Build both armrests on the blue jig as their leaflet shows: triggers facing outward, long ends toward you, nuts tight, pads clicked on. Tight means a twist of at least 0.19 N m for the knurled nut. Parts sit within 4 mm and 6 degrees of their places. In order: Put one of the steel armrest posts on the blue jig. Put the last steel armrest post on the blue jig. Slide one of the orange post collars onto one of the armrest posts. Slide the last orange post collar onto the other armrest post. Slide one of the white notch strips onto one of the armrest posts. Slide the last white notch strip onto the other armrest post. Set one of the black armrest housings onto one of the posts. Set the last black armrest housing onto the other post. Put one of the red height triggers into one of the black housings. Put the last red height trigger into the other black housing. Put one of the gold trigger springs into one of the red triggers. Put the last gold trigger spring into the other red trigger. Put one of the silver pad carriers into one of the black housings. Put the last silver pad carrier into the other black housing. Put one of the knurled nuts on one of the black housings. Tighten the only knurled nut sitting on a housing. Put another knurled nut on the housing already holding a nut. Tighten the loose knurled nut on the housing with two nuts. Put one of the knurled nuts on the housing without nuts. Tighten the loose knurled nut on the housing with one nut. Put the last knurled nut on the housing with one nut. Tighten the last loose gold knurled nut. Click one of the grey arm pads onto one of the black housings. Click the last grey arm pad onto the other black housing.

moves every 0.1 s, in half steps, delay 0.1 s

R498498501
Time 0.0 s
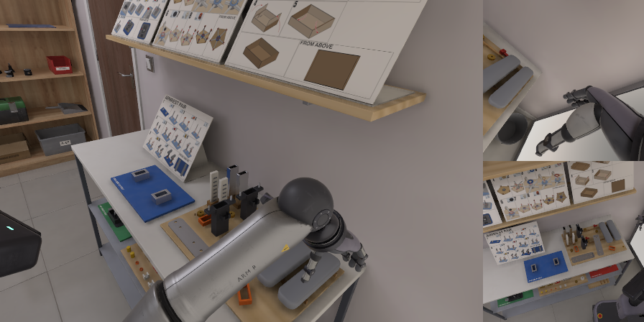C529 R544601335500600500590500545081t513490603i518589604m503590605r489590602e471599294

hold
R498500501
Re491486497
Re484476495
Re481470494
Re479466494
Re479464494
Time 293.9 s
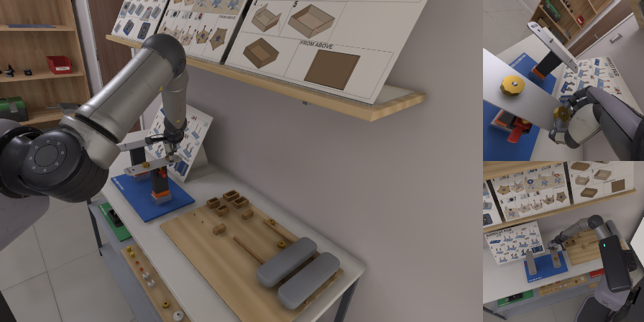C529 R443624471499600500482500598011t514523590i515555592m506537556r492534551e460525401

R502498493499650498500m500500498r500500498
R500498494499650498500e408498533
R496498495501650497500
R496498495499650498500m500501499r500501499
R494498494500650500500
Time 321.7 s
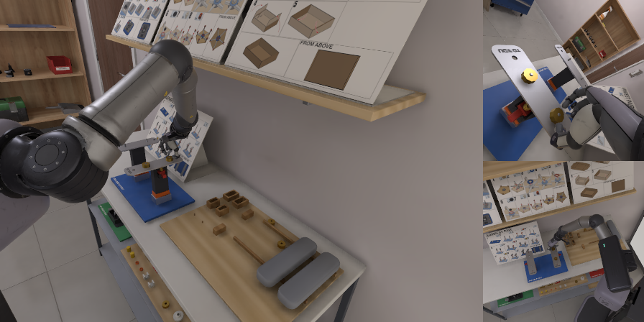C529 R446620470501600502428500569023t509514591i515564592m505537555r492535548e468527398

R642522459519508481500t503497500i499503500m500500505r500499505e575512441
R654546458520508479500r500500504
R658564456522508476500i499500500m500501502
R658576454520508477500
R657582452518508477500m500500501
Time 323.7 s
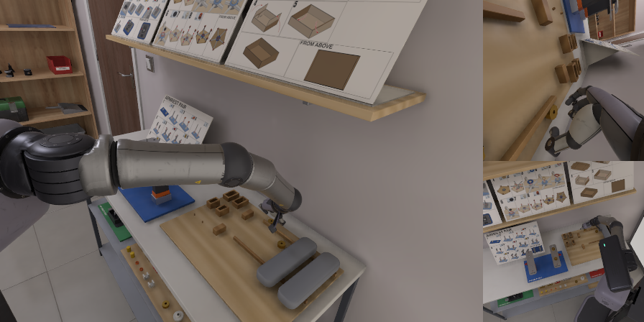C529 R537660438531591526436500577031t512509591i513569592m505536562r492534555e498571372

hold
R496504501t501504500i501496500
R494512502
R496520501t501503499i501495500
R498524501t500505499i500495500
R498520501i500495500
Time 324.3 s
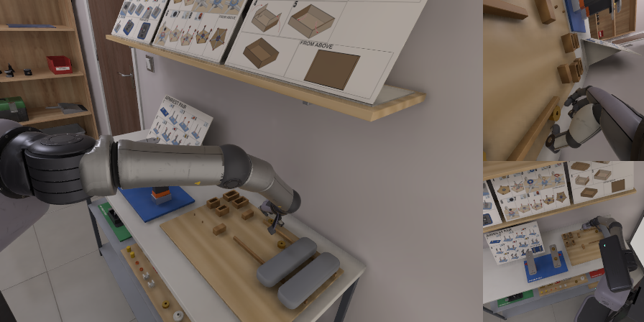C529 R537662438531591526436500577024t513514590i514564592m505536562r492534555e497574373

R498514501t500503500i500495500
Ri501495500
R497502499t501501500i501495500
Rt501502500i501495500
Rt501504500i501495500
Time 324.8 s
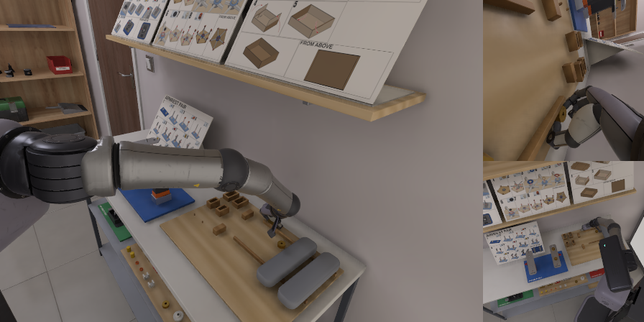C529 R537664438531591526436500577016t514518590i515556592m505536562r492534555e496576374

Rt500504500i500495500
Ri499500500
Rt500501499i500498498
Rt500504498i501495497m500500498r500500498
Rt500505498i501493497m500500497
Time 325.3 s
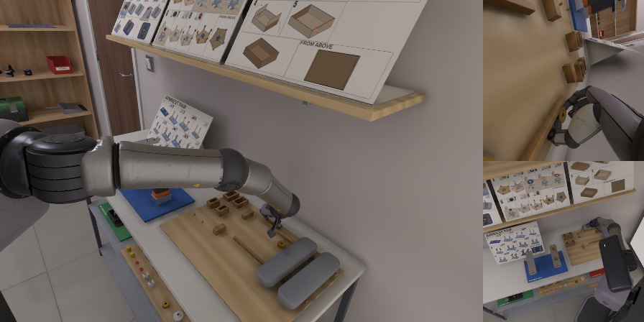C529 R537665438531591526436500577012t514520590i515554591m505536562r492534555e496576374

Rr500500497
Rt500505498i501492497m500500497
Rm500500497r500500498
R497496499r500500498
Ri501492497m500500497r500500498
R499496498
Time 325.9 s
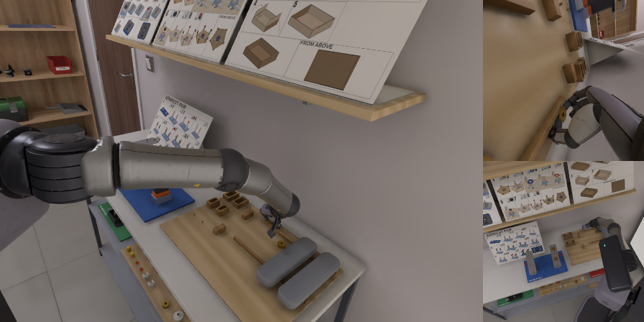C529 R537664438531591526436500577011t514522591i515554592m505536556r492534551e497576374

Rm500500498r500500498
hold
Rm500501498r500501498
hold
hold
R497484499
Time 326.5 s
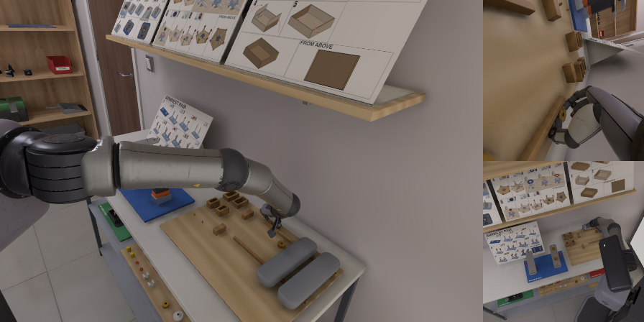C529 R537664438531591526436500577011t514522591i515554592m505537553r492535548e497576374

R494470500500498500500r500501499
R476456504500492500500
R453450509500480500500
R416452513500468500500
R386454519500456500500
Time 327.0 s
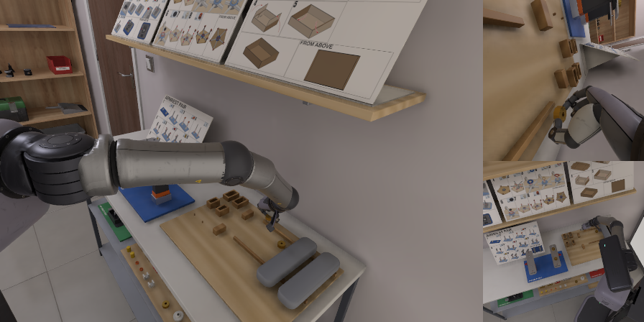C529 R531657439529591529430500571011t514522591i515554592m505537553r492536547e499568370

R367462519500452500500
R366468517500452500500
R384476513500462500500
R411480510500474500500
R445486506
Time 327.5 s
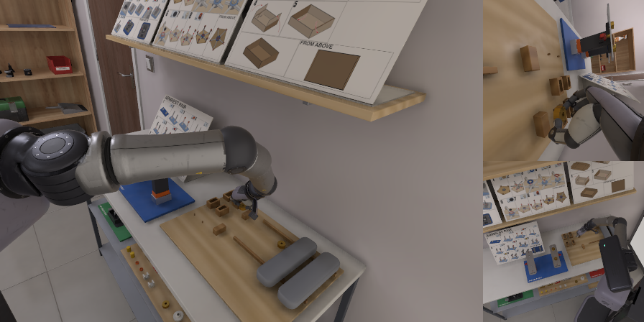C529 R508652443520591536413500549011t514522591i515554592m505537553r492536547e499560368

hold
R487496500
hold
hold
hold
B502502500
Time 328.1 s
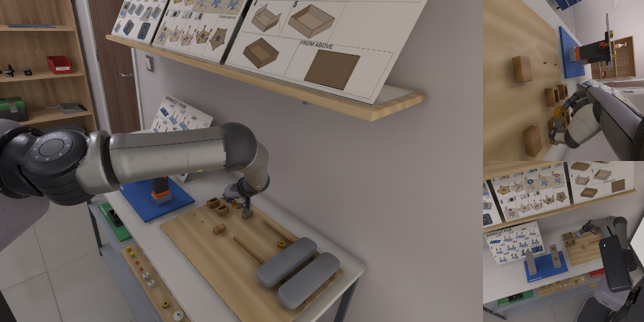C529 R504651443519591536411500546011t514522591i515554592m505537553r492536547e499559368

B509510500
B519520500
B528530500
B535537501
B539542501
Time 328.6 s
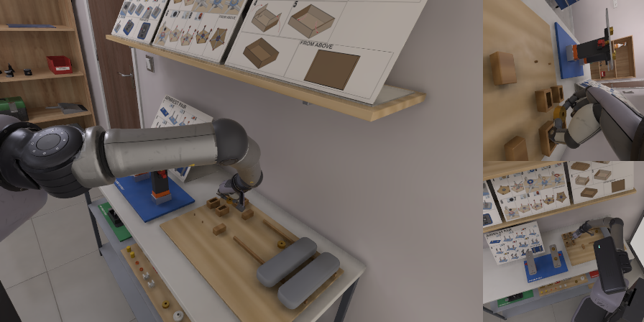C529 R496651454519591537411500546011t514522591i515554592m505537553r492536547e489559381

B540544500
B539543500
B536538500
B530532500
B522524500
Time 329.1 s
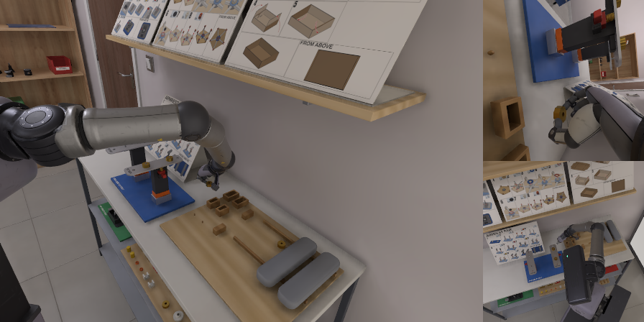C529 R475651480519591536411500546011t514522591i515554592m505537553r492536547e470559404

B512513500
hold
hold
hold
hold
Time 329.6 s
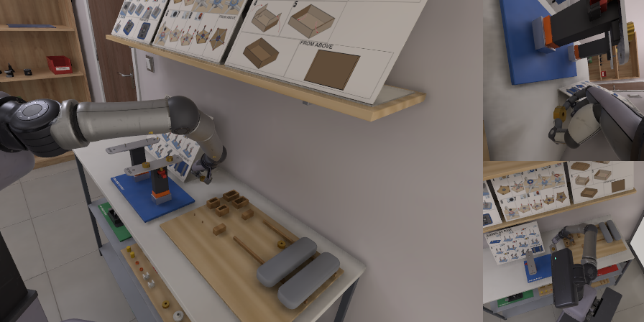C529 R473651482519591537411500546011t514522591i515554592m505537553r492536547e468559407

hold
hold
hold
hold
R480486511500498500500
